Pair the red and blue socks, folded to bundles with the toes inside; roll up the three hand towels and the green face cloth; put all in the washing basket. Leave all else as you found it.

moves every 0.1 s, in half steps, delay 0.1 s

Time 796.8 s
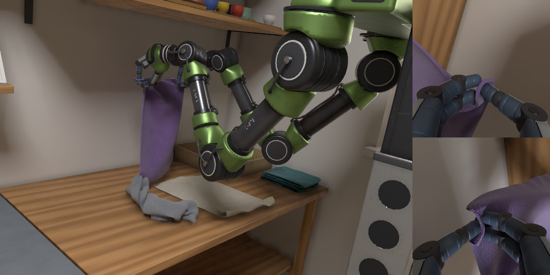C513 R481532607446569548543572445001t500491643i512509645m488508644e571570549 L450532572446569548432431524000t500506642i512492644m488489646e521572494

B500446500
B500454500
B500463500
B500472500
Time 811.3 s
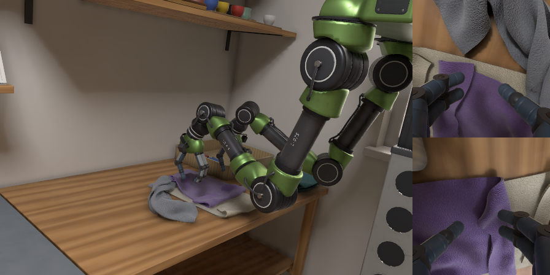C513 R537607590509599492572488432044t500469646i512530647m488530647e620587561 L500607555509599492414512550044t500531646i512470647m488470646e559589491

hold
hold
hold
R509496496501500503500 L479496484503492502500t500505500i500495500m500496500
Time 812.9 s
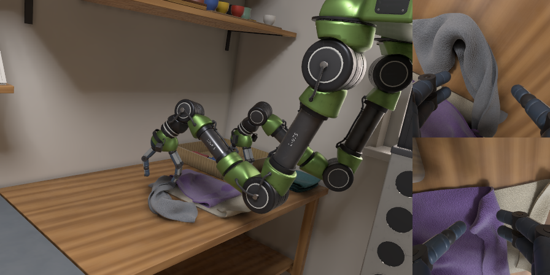C513 R544605589504600497572495431039t500472646i512528647m488528647e628590559 L476604540500600500402500521079t500548646i512453647m488453647e553588488

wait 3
L503498499
hold
hold
L527506496500506500500t500499500i500501500m500501500
L551514490500514500500t500493500i500505500m500506500
L570522488500518500500t500497500i500503500m500503500
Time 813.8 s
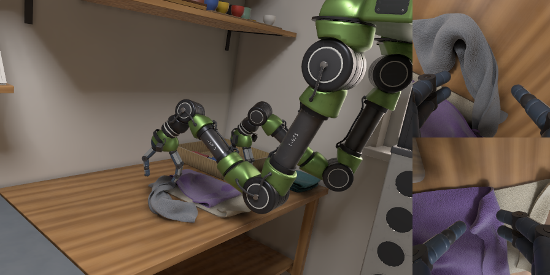C513 R544605589504600497572495431039t500472646i512528647m488528647e628590559 L477604540500600500402500522079t500548646i512453647m488453647e554588488

L574522488500520500500t500493500i500508500m500508500
L574524488500520500500t500497500i500502500m500502500
L573524490500520500500t500490499i500507500m500507500
L569526489500520500500t500497500i500503500m500503500
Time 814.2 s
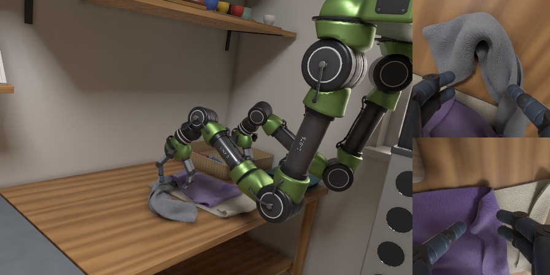C513 R544605589504600497572495431039t500472646i512528647m488528647e628590559 L489608538500600500406500533066t500542646i512459647m488459647e564591481

L561528489500518500500t500491500i500511500m500511500
L549532491501514498500t500495500i500510500m500506500
L535536494t500495500i500505500m500505500
L522540495500504500500
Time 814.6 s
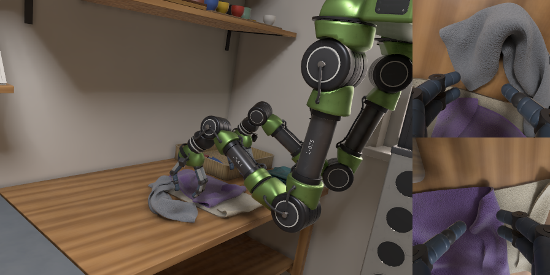C513 R544605589504600497572495431039t500472646i512528647m488528647e628590559 L499613536500600500410500543050t500534646i512467647m488467647e573592474

L512544496500502500500t500489498i500507499m500508499
L508544498500502500500t500497500i500503500m500503500
L507542497t500494499i500506499m500505499
L507528497t500503501i500499500m500500501
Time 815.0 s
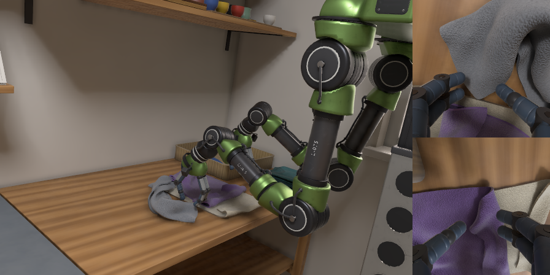C513 R544605589504600497572495431039t500472646i512528647m488528647e628590559 L502621535500600500411500545037t500526645i512472646m488472646e576593470

L504514498
hold
hold
hold
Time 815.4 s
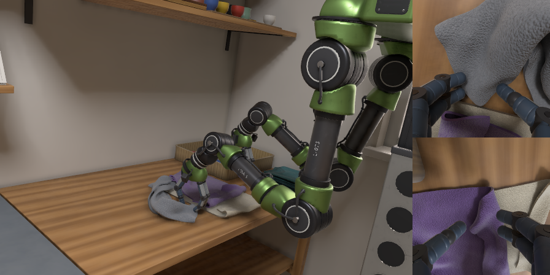C513 R544605589504600497572495431039t500472646i512528647m488528647e628590559 L503625535500600500411500545039t500528645i512472646m488472647e578593469

Lm500500499
L503502499
L503504499t500499500m500501500
L503506499t500496499i500502500m500504500
L500506500t500492498i500505499m500507499
L500508500t500490497i500508498m500508498
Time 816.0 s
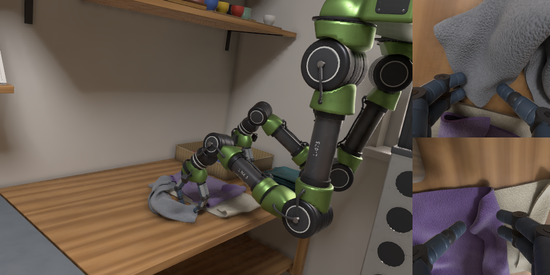C513 R544605589504600497572495431039t500472646i512528647m488528647e628590559 L503625535500600500411500545039t500528645i512472646m488473647e578592469

Lt500493499i500506499
Lt500497500m500503500
L503502499t500501501i500501501m500500501
L503504499
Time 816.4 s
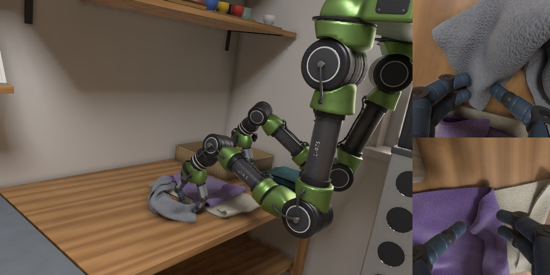C513 R544605589504600497572495431039t500472646i512528647m488528647e628590559 L503626535500600500411500545024t500520644i512478645m488480646e578592469

Lt500502501i500500501
hold
L503506499
Lt500502501i500499501
Lm500499501
Lt500503501m500498501
hold
Lt500503501
Lt500501501i500501501m500501500
L501504498t500498500i500501500m500503499
Lt500493498i500505499m500508498
Lt500489496i500508498m500510497
L503506499t500488496i500509498m500510497
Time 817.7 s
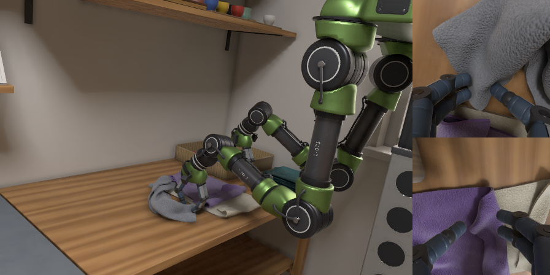C513 R544605589504600497572495431039t500472646i512528647m488528647e628590559 L503626535500600500411500545023t500520644i512479646m488480646e578593469

Lt500489496i500510497m500509497
Lt500493498i500508498
L501504498t500497500i500506500m500503500
Lt500500501i500503500m500501500
